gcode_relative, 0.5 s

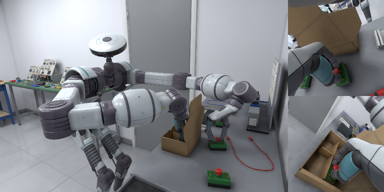R 712 -95 965, 12 -1 -99, 0 100 -1, 14, tips 21 37 153, 30 72 155, 6 72 155. L 851 -9 963, 7 -12 -99, 85 53 -1, 21, tips 21 -37 153, 29 -78 154, 6 -79 155. Base. Camera 997 -856 1403, -54 80 -26, 83 55 -5

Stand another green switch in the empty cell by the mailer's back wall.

T1 G91 G1 X0.0 Y0.0 Z0.0 A0.0 B0.0 C0.0 S19.2
T1 M100 (thumb) -0.7 -11.7 2.0
T1 M100 (index) 0.2 9.1 1.8
T1 M100 (middle) -0.2 5.9 1.2
T2 G91 G1 X0.0 Y0.0 Z0.0 A0.0 B0.0 C0.0 S17.4
T2 M100 (thumb) -1.0 -0.2 -0.7
T2 M100 (index) 0.0 2.7 -0.3
T2 M100 (middle) 0.0 4.8 -0.7
